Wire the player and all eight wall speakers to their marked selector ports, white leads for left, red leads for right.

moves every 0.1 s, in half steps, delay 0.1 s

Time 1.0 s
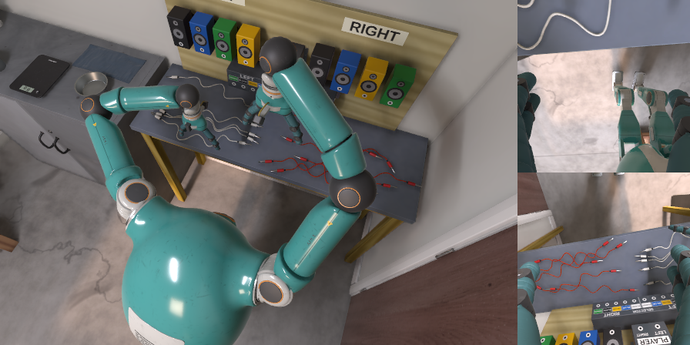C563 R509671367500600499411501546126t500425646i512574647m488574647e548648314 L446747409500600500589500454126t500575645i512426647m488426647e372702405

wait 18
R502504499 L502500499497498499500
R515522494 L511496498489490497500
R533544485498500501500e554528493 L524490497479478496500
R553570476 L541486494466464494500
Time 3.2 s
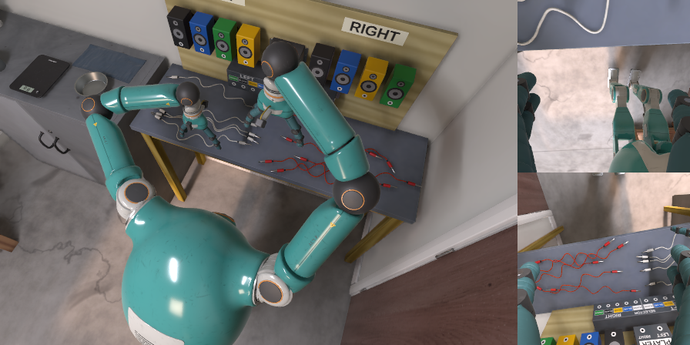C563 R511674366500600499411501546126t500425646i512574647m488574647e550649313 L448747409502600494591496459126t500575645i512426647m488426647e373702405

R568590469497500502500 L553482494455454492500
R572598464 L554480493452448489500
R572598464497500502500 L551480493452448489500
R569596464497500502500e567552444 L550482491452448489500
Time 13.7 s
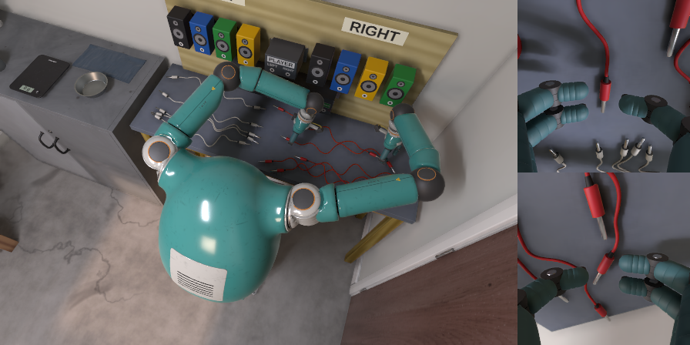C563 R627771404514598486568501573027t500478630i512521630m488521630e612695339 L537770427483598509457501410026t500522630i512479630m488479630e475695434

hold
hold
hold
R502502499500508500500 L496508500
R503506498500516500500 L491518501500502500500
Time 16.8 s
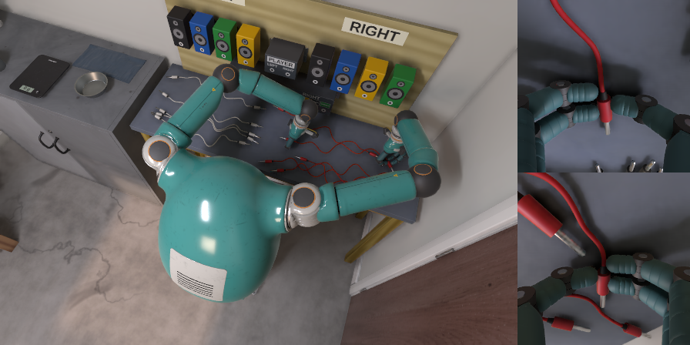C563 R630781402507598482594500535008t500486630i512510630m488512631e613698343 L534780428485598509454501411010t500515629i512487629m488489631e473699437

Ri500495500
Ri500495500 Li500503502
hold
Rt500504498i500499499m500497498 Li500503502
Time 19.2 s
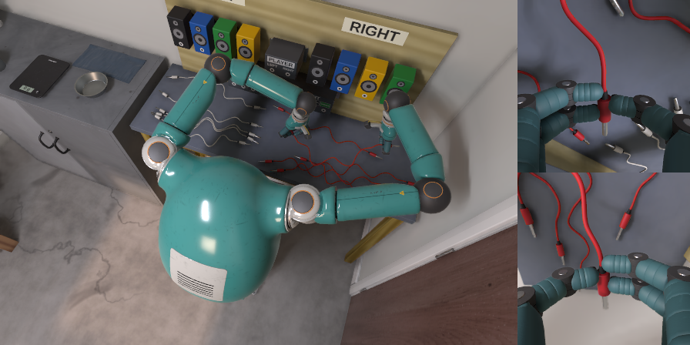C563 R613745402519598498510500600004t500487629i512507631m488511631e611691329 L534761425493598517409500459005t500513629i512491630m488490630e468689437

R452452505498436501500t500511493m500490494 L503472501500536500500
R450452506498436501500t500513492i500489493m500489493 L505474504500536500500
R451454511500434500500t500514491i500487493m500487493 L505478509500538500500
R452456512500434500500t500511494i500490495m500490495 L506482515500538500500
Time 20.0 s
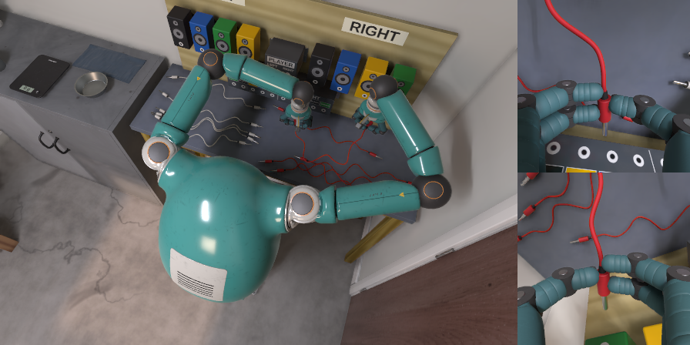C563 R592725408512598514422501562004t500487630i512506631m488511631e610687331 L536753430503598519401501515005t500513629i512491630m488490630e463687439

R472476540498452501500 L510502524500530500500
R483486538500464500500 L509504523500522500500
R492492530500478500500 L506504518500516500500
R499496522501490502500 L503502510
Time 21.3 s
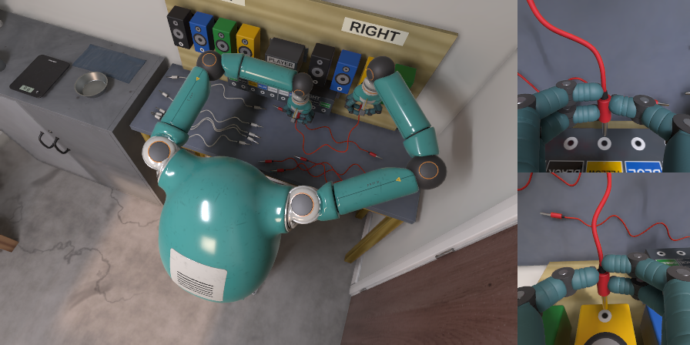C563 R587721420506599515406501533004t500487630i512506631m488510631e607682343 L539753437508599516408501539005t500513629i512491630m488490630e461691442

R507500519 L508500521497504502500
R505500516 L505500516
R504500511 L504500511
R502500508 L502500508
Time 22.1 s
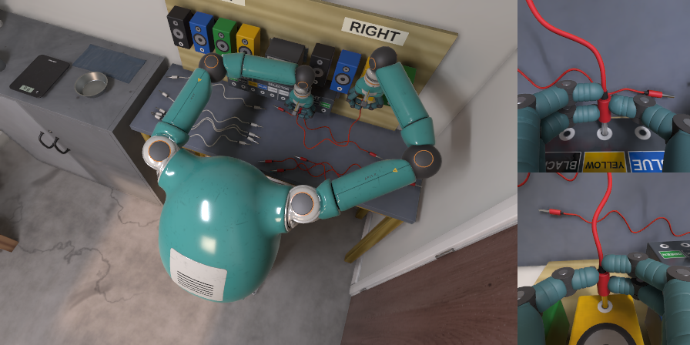C563 R589721425504599510406501535004t500487630i512506631m488510631e606681349 L541753443507599513409501542005t500513629i512491630m488490630e462693442

R505500513 L505500513
R508500521 L507500519
R508500525 L508500525
R510500529t500512493i500489494m500489494 L510500529t500490494i500508496m500509495
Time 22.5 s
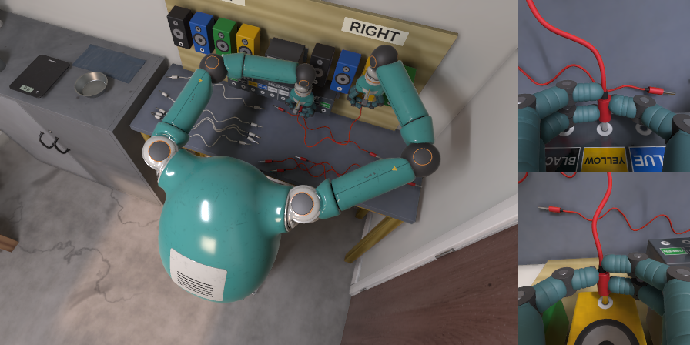C563 R590721427504599510406501535004t500487630i512506631m488511632e605681351 L542753445507599512409501542005t500513629i512491630m488490630e463694442

R511500531i500490494m500490494 L510502529t500489494m500510495
R509500527t500513492i500489493m500489493 L507502528t500487492i500510495m500511494
R507500519t500514491i500487492m500487492e493492509 L506500522m500512494
R505500513t500515490 L504500514t500487492
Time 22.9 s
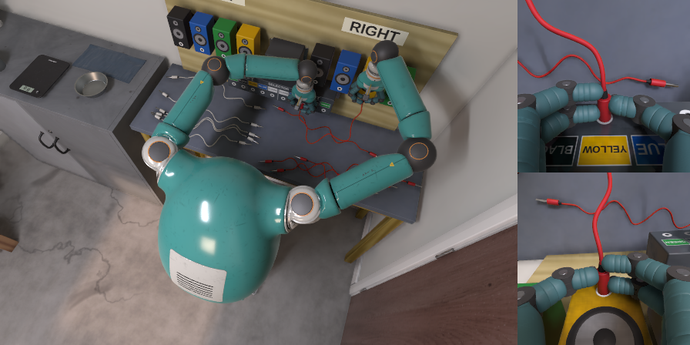C563 R591721431504599510406501535004t500487630i512506631m488510632e604681355 L544753449506599512409501542004t500512629i512491630m488490630e465695441

R505500509 L503502510
R503500505 L500502504
R501500502 L498500501
R501500502
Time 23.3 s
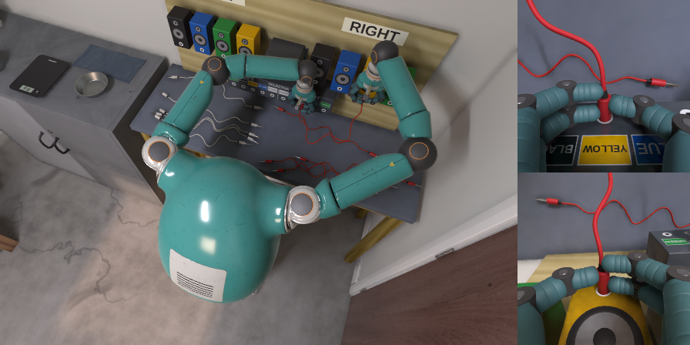C563 R591721431504599510406501535004t500487630i512506631m488510632e604680354 L544753449507599513409501542004t500512629i512491630m488490631e465695441

R501500502
hold
hold
R502500508
R505500513
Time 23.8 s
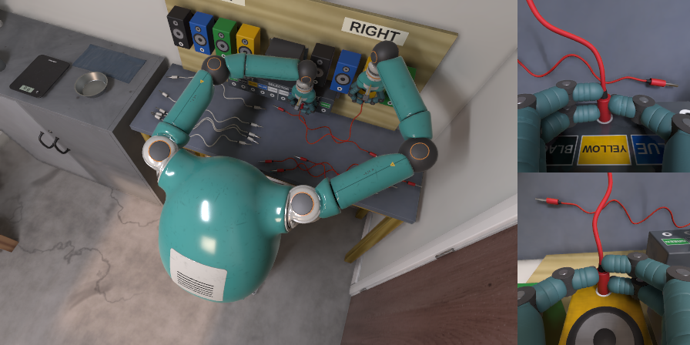C563 R591721431504599510406501535004t500487630i512506631m488510632e604680354 L543753449507599513409501542004t500512629i512491630m488490631e465695441

R507500519
R509500523
Lt500486491i500511494m500513492
hold
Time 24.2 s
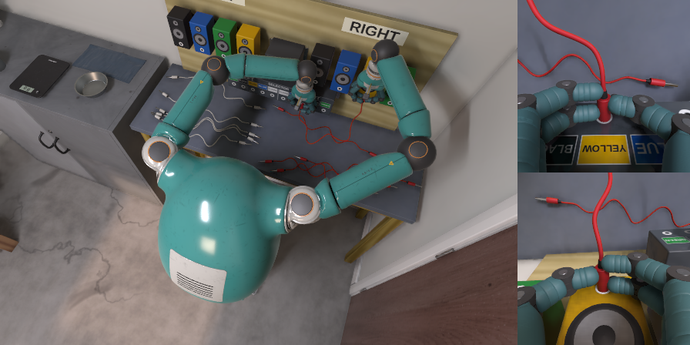C563 R591721432504599509406501535004t500487630i512506631m488510631e604680355 L543753449507599513409501542004t500512629i512491630m488490631e465695441

R506502510
R503502505
R501502502
R501502497
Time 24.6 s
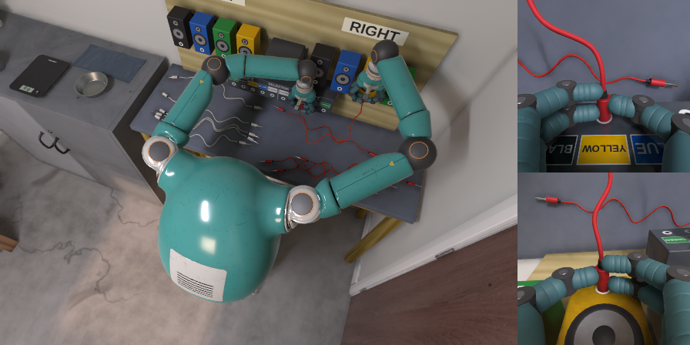C563 R591721432505599510406501535004t500487630i512506631m488510631e604680355 L543753449507599513409501542004t500512629i512491630m488490631e465695441

R500500496
Rt500514491i500488493m500488493
hold
Rt500515490i500487492m500487492
Lm500513493
Rt500510493i500494495m500493495 L500502500t500492494i500506496m500508495
R500502496t500499498i500506498m500503498 Lt500502499i500496499m500497498
Rt500492499i500510499m500510499 Lt500509500i500489500m500490499
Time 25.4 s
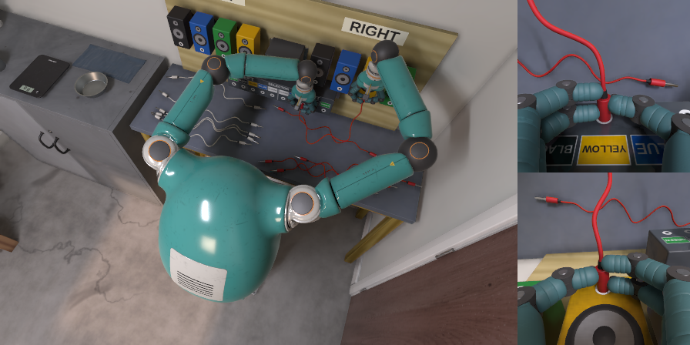C563 R591721432504599510406501535005t500487630i512506631m488510631e604681354 L543753449507599513409501542004t500512629i512491630m488490631e464695441

R500500496t500490500i500511500m500511500 L499500498t500511502i500488501m500489500
R498494497t500490501i500512501m500510500 L499494498t500510501i500489501m500490500
R498490497t500496500m500504500 L498488497t500504501i500495501m500496501
R496484493i500504500 L493482492t500501499m500499500e492480498
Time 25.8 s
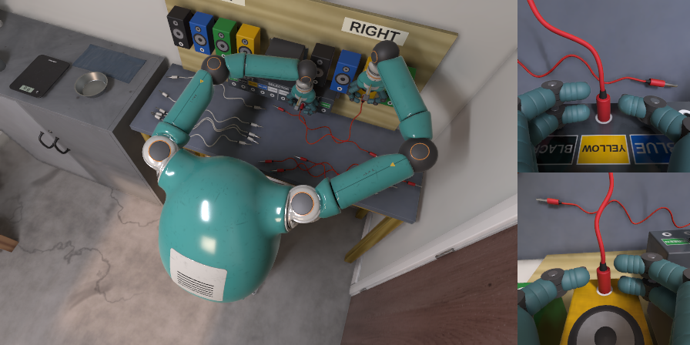C563 R591720431504599510406501535025t500478630i512519630m488521630e604681354 L543752449507599513409501542026t500523630i512479630m488479630e464695441

R492480486 L484478489
R485478479 L467476487
R476480475e499486482 L446476490
R459488478 L422486498502498499500
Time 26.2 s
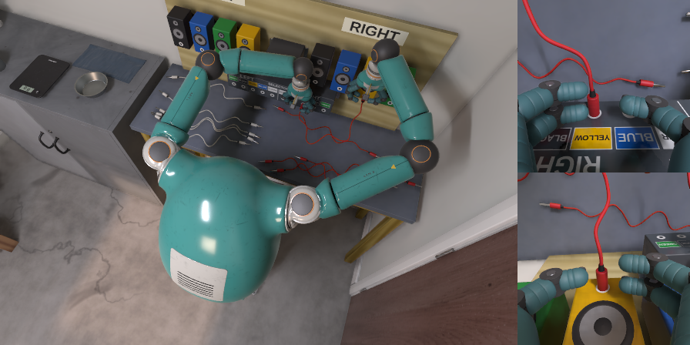C563 R589716427505599511406501535027t500477629i512521630m488521630e604680352 L538748446507599513409501542027t500523629i512478631m488479631e460691442

R445498482504500500500 L402496507505498497500
R430508492508500498500 L390506519510498497500
R422516502511500496500 L384508527513498495500e375490516
R417526512516500495500 L380514534515498494500e373492506
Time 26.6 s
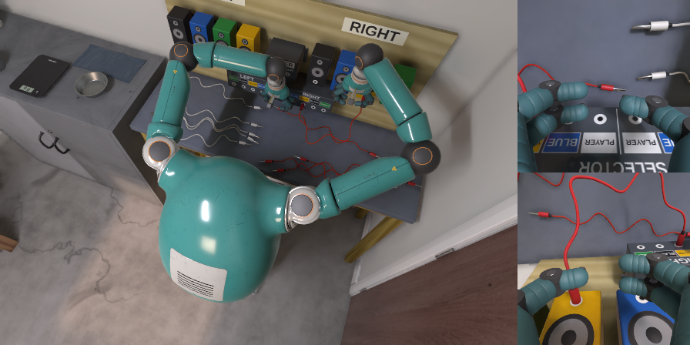C563 R576716425506599515406501535027t500477629i512521630m488521630e604678350 L516747449510598519409501541027t500523629i512478631m488479630e439688448

R416536519519500493500 L381516535518498494500
R418544526521500492500 L384518539518498494500
R422548530522500494500e478490541 L386518542518498494500
R423550532520498495500e475490545 L385520545516498495500
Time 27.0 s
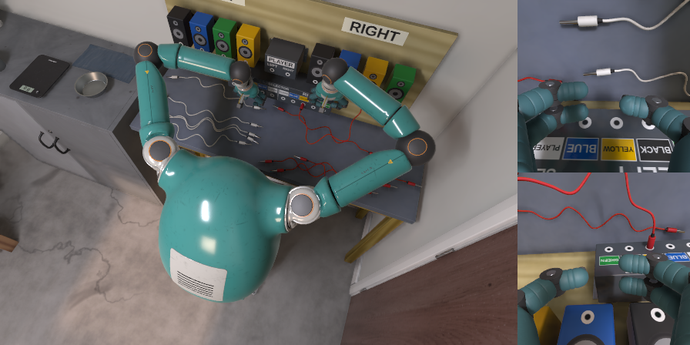C563 R558724430512595529406501535027t500477629i512521630m488521630e601676356 L490751458515594532408501539027t500523629i512478631m488479630e411688448

R424552529519498493500e470494555 L385520545518498494500
R425554531519500493500e463498564 L386522547518498494500
R426554532522500494500e456500568 L387522549518498494500
R427554534522500494500 L389524552518496494500
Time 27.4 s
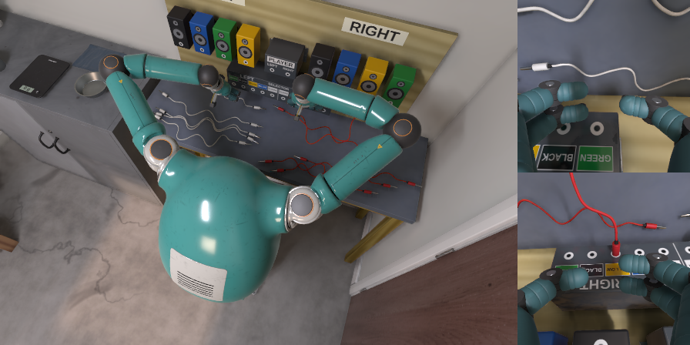C563 R541736437517589543406501534027t500477629i512521630m488521630e594675368 L465755469519588544408501538027t500523629i512478631m488479630e383692438

R428554536522500494500 L390524554518496494500
R430554539519500493500 L391524555518498494500
R433556540518500494500 L392524557518498494500
R435558543516500495500 L393524559516498495500
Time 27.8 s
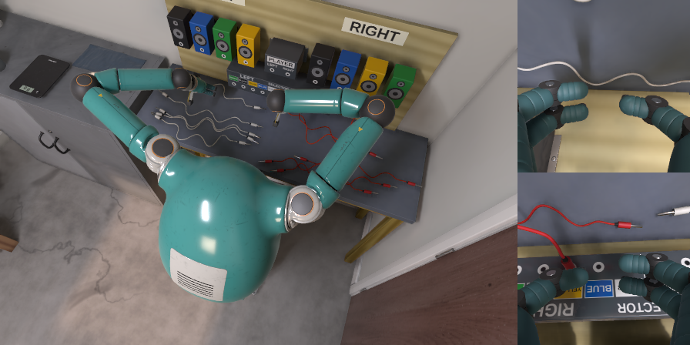C563 R526748446522580556406501534027t500477629i512521630m488521630e582677385 L441760482522580556407500536027t500523629i512478631m488479630e363696422

R439558546512498497500e432532561 L394524561514498496500
R445558549508498498500 L399526565510498497500
R451556550 L401526568505500497500
R460556550 L407526571
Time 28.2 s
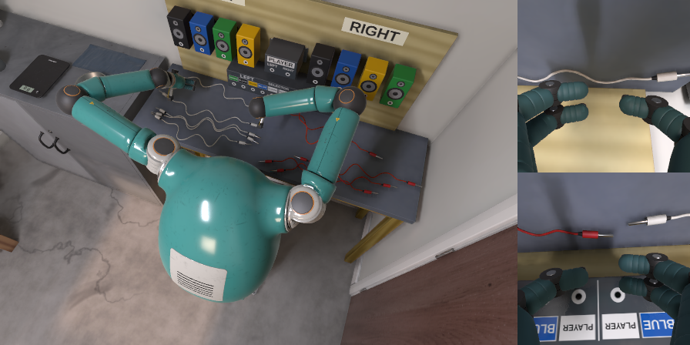C563 R513760456523575562406501534027t500477629i512521630m488521630e567684400 L419766496524574562406500535027t500523629i512478631m488479630e356697410

R470548551 L417524572
R481542546 L436520568
R488534539 L452518564
R493526532 L469514553
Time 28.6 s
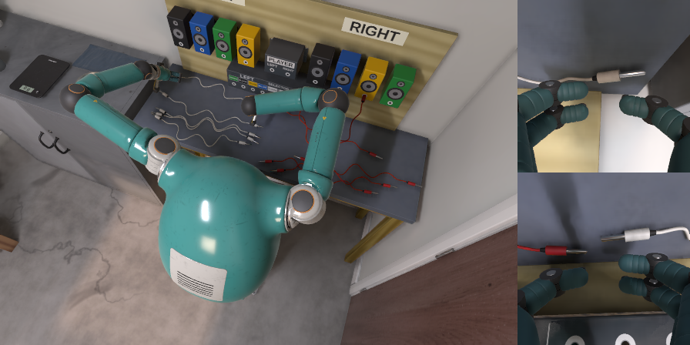C563 R507771467523575562406501534027t500477629i512521630m488521630e558694407 L402771512525574563406501535027t500523629i512478631m488479630e357698412

R499518526 L483510542
R501512518 L493506527
R502506511 L498504515
hold
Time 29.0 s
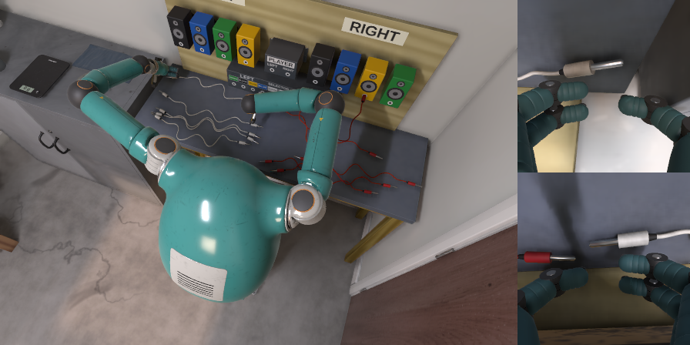C563 R506774472523575563406501534027t500477629i512521630m488521630e555698409 L400772520525574563407501536026t500521629i512478631m488479630e360701419

Lt500501501
Lt500502502
L498504501500500500500
Lt500503502
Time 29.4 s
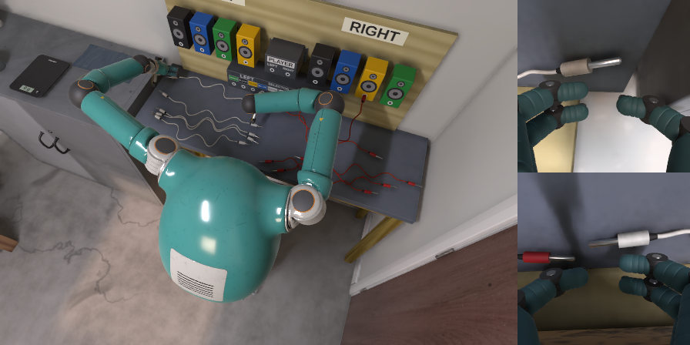C563 R506774472523574563406501534027t500477629i512521630m488521630e555699409 L399772521524573564406500535024t500520629i512478631m488479630e360701419

L498504501t500504502
R499500503 L498504501502500499500
R501504506500502500500e494498501 L499504503511500496500
R503510510 L502506503520500490500t500504501
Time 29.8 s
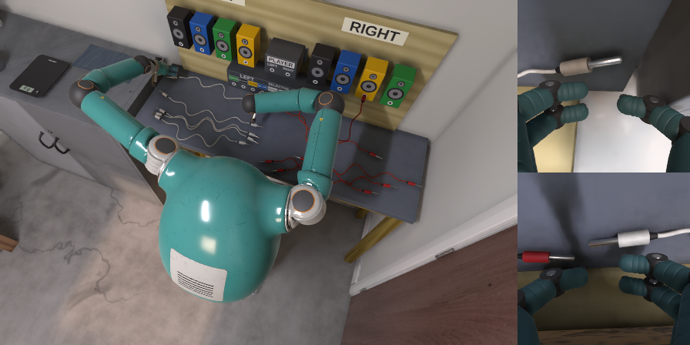C563 R507775472523574563406501534027t500477629i512521630m488521630e555699409 L399772521524572565406500535025t500521630i512478631m488479630e360701419

R504516514 L504512507520502490500t500504501
R504520514 L505516513516502493500t500504501
R502518511 L508524514510502494500
R499512503 L505532509
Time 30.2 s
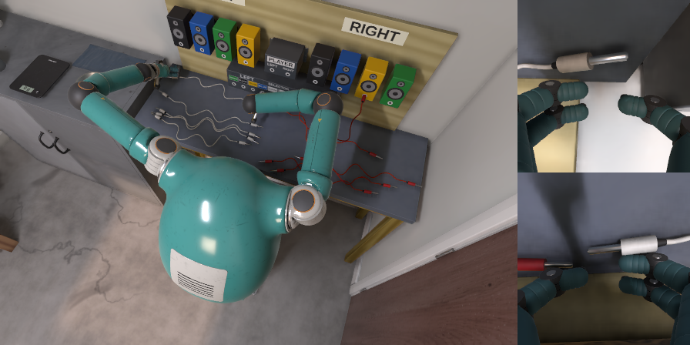C563 R508778474523574562406501534027t500477629i512521630m488521630e555700409 L401772524527560575406499535026t500522630i512478631m488479630e360702419

R493508488497500499500 L497532499496500498500t500504501
R485506471496500500500 L486528485492500498500
R482502462494500501500 L479528468487500498500
R482502457494500501500 L472522456484498500500
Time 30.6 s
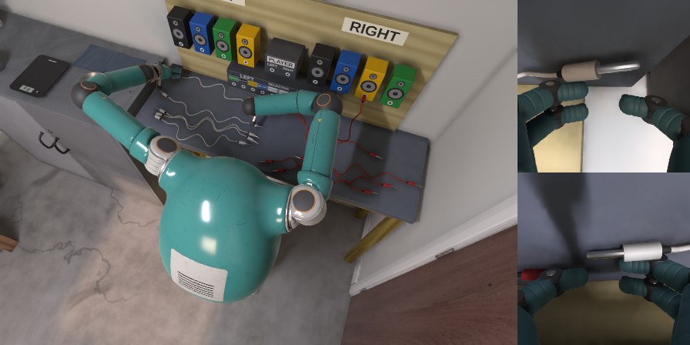C563 R506779470523576561406501534027t500477629i512521630m488521630e554701409 L403774523528562574407498536026t500522630i512478631m488479630e360703420

R484500461494500501500e501488497 L467520448479496501500
R486498469494500501500e501488497 L467518445479498501500i500501500
R489490481494500501500i500500501e501488497 L467518445481498500500
R494476494492502502500e504484495 L467518445481498500500
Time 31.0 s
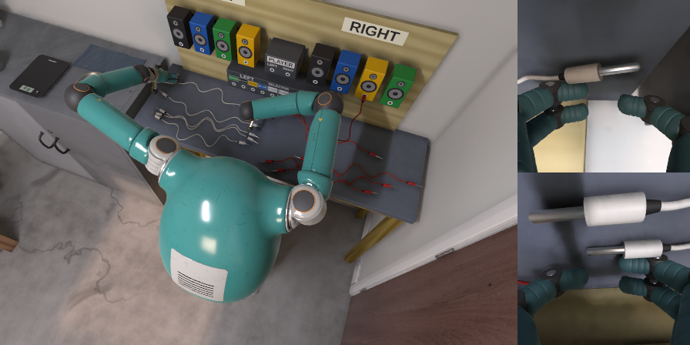C563 R503779462522579557406501534027t500477629i512521630m488521630e555699409 L399775514524571566407498536025t500521630i512479631m488479630e358700415

R497468502491510505500e500482496 L470514450482498501500
R494472501490522506500 L474510464484496500500t500505501
R488482495491532508500 L481500479485494498500
R485488495492536510500 L487484489485488498500t500506501
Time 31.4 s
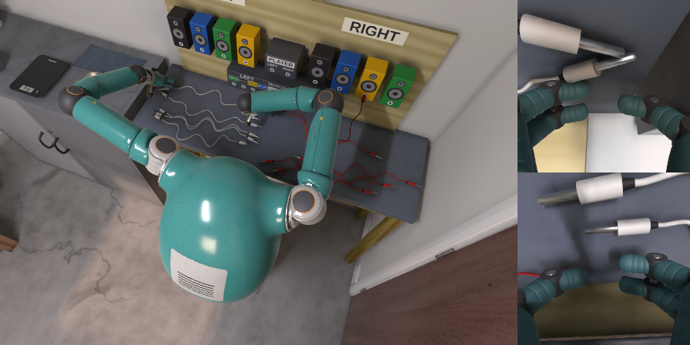C563 R503773461524584549411499545027t500477629i512521631m488521630e554696408 L396776506521579558406498535025t500521629i512479631m488479630e356698410

R484490493492538510500 L491474493485472498500
R486492492493540509500 L498476492486454497500
R486494492494540510500 L506482490486442497500t500502500
R486498492495538512500 L509486488486436497500t500497499
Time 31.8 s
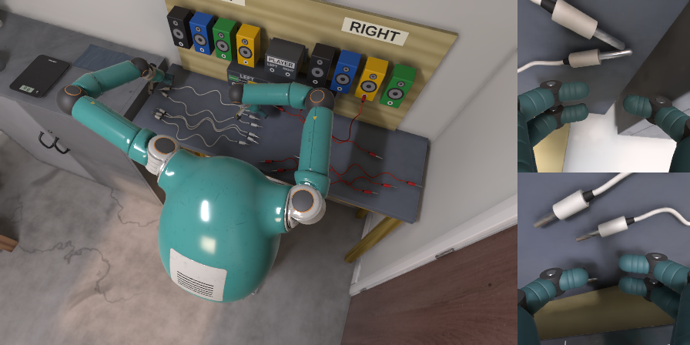C563 R499771460531588537428497569027t500477629i512521631m488521630e548698410 L394771503508585553401503510030t500527630i512479631m488479630e356697410

R485498495495538512500e479504503 L509490488486434497500t500496499
R485498495497538511500 L509492488487432494500
R483498494497538511500 L511494487488432491500e524500537
R483500494497538511500 L511496487489434490500t500499500e526496536
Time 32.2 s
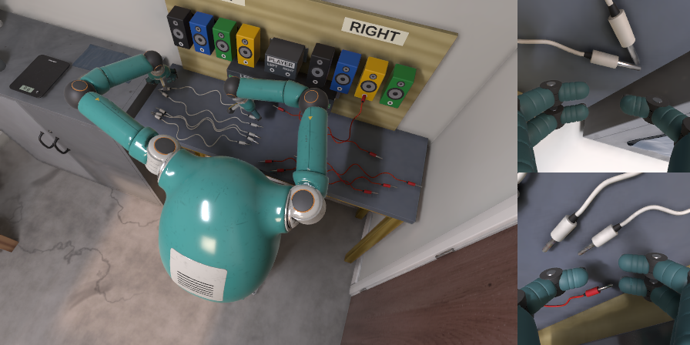C563 R496771458532591525452493587027t500477629i512521631m488521630e543699411 L395769500487590541408505461027t500523629i512479631m488479630e359698416

R484502496500538512500 L512496488491436489500
R486502497502538511500 L512500486490434487500
R485502498502536511500 L513502487492434486500
R482504497503536512500 L513504490495434484500
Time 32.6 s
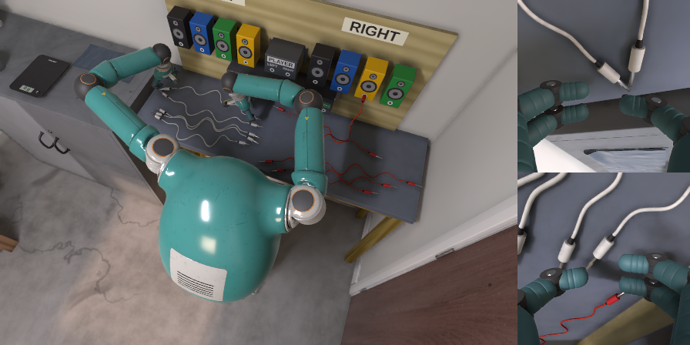C563 R492771457530594516480490597027t500477629i512521631m488521630e540701412 L398769497479594525439508421026t500523630i512479631m488479630e364698424

R486506499503538512500 L515506494498436485500
R488506503503538512500 L514508496498436485500
R491508505503532510500 L510510501501442486500
R494508506504526507500e496502500 L508508505503456489500
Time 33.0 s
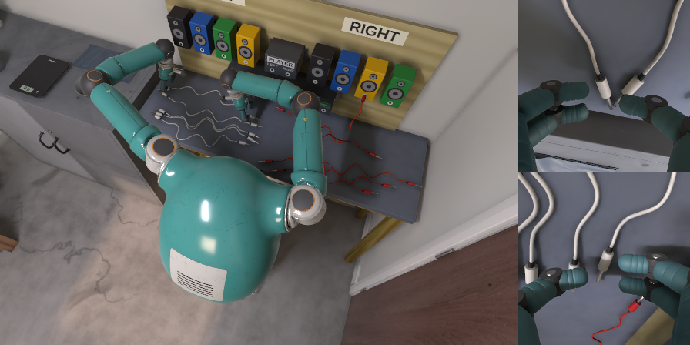C563 R489772457525596510509488599027t500477629i512521631m488521630e538704412 L401770495481597513484510402026t500523630i512479631m488479630e368699428

R498506504502516503500 L504506502501472495500
R501502502501506502500 L501502502501488497500
hold
hold
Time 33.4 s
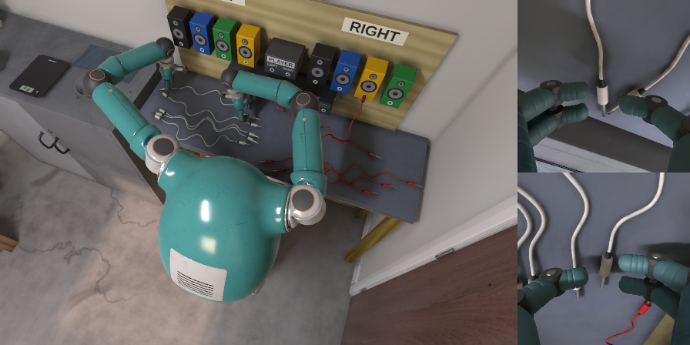C563 R489773457524597509519486597027t500477629i512521631m488521630e537704412 L402771496483598511502511401026t500523630i512479631m488479630e369700430

hold
R502504503497506502500 L502508503505496501500
R506510506490514503500 L503518505508490502500
R510516506487520505500 L504526507508488502500
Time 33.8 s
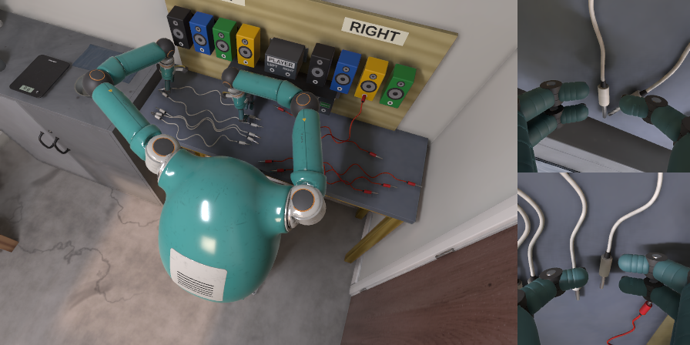C563 R489774458523597506522488597027t500477629i512521631m488521630e537705412 L402772497482598513504514401026t500523630i512479631m488479630e369700429

R511522507485524506500 L501530506508490502500
R510526506488520507500 L500528504e507502508
R507526503491512505500 L498522501498500501500
R504522502497506502500 L492512498493506500500
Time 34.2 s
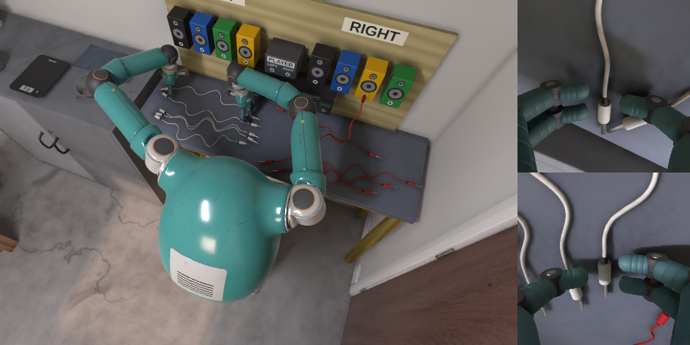C563 R491779459519598494537499593027t500477629i512521631m488521630e536710413 L402778498480597515510518402026t500523630i512479631m488479630e370701431

R500518500 L485508495487508498500
R498510501 L485506495490508499500
L490504494493508500500
hold
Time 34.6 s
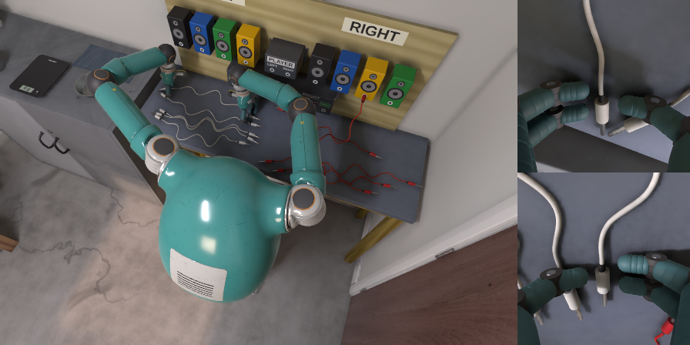C563 R492781459518598493539500592026t500477629i512520630m488521630e536713413 L400779497482598510504511401025t500521629i512479631m488479630e371701431

Ri500501501
Lt500501501
Ri500502501 Li500499500
Lt500501502
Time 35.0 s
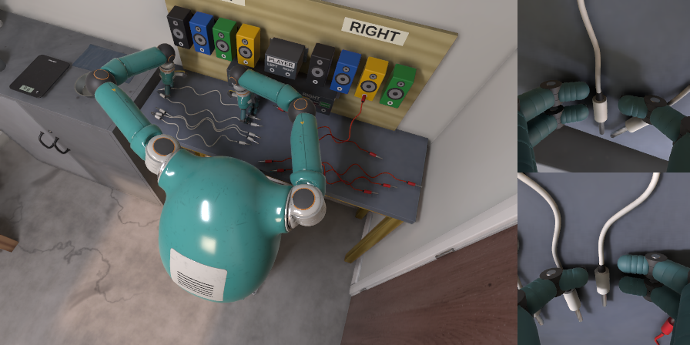C563 R492781459518598493539500592026t500477629i512520630m488521630e536713413 L400779496482598509503510401025t500522629i512479631m488479630e370701431

Rt500501501i500502502
Ri500502502 Lt500502502
hold
hold
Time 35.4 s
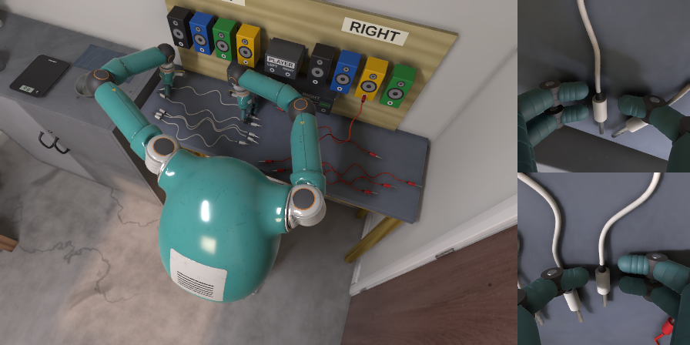C563 R492781459518598493539500592026t500478630i512520630m488521630e536713413 L400779496482598509503509400025t500521629i512479631m488479630e370701431

Ri500503502
hold
Rt500505499i500497501m500495500 Lt500497501i500505500m500505500
Ri500496501 Lt500496500
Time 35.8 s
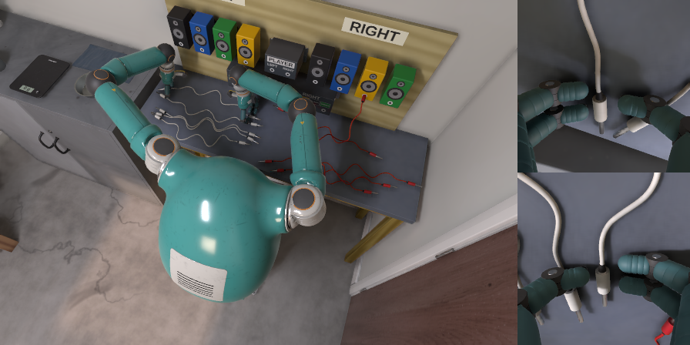C563 R492781459518598493539500592026t500478630i512521630m488521630e536713413 L400779496482598509503509400025t500521629i512479631m488479630e370701431

L498504501i500505500m500505500
Rt500503500i500496501m500495500 L498504501500500500500t500497500i500505500m500505500
Rt500502500i500496501m500495500 Lt500498500i500505500m500505500
Rt500502500i500496501m500495500 Lt500498500i500505500m500505500
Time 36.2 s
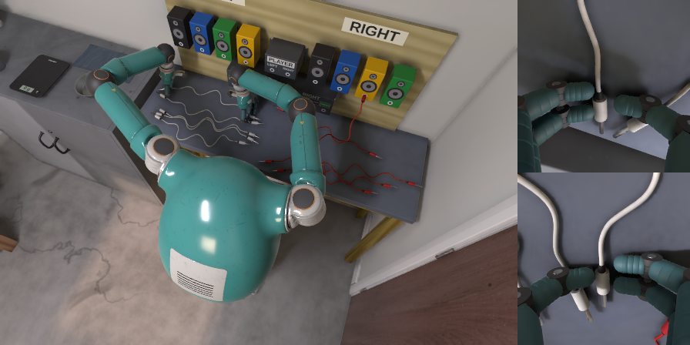C563 R492781459518598493539500592016t500483629i512516630m488515630e536713413 L399779496482598508503509400015t500517629i512484630m488485630e370702431

Rt500503500i500496501m500495500 Lt500497500i500505500m500500501
Rt500503500i500496501m500495500 Lt500497500i500504500m500498500
Rt500504500i500496501m500495500 Lt500496501i500504501m500498500
Rt500499500i500496501m500501500 Lt500496501i500504501
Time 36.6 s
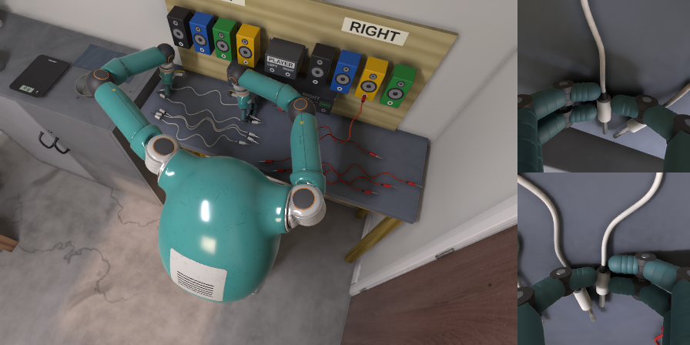C563 R492781459518598493539500592009t500486630i512512630m488511631e536713413 L399780496482598508503509400009t500514629i512489630m488486631e370702431

Ri500496501 Lt500501500i500504501
Ri500495500 Lt500497498i500503499m500504499
Lt500492494i500507496m500509496
Ri500495501 L500504500t500486491i500510494m500512494
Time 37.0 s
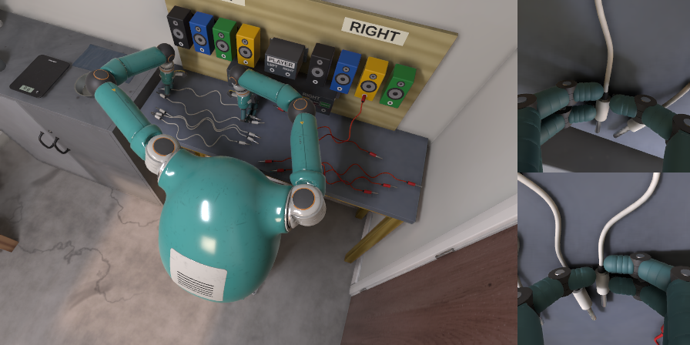C563 R492781459518598493539500592009t500484630i512508630m488512631e536713413 L399779496482598509503509400007t500513629i512492630m488486630e370701431

Rt500505497i500498499m500497498 Lm500512494
Rt500511494i500495496m500492496
Rt500515491i500491494m500488494
Rt500514492
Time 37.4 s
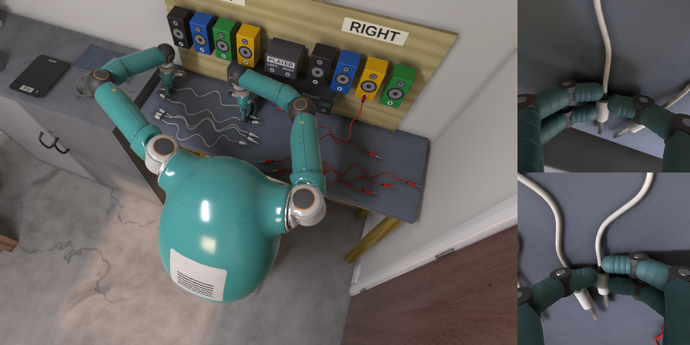C563 R492781459518598493539500592006t500486629i512507630m488511630e536713413 L399780496482598509503509400005t500512628i512492630m488487630e370702431

R499500498 L500500500t500487492i500510494
R499496498 L500496500
R499490498t500513492 L500488500
R498480497500498500500t500510495i500492496m500491496 L502474499500504500500t500491495i500507497m500509496
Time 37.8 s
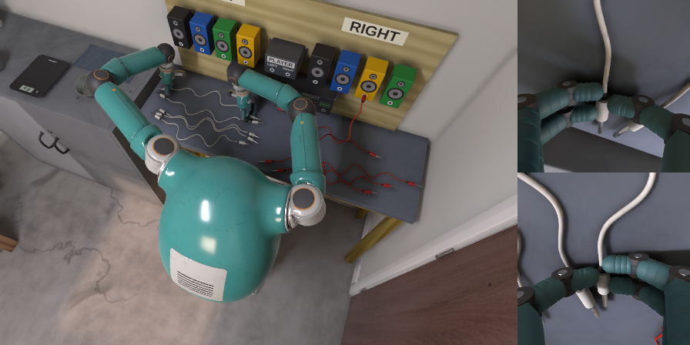C563 R491781459518598492539500592005t500487629i512507630m488511631e536713413 L399779496482598508503509400005t500511629i512492630m488487631e370702431

R495472491502492499500 L502462496500510500500
R493468488502484499500 L507448491498522501500i500508496
R491464485502474499500t500510494 L511438487498536501500
R486460485504462500500e510466497 L517432481497550499500
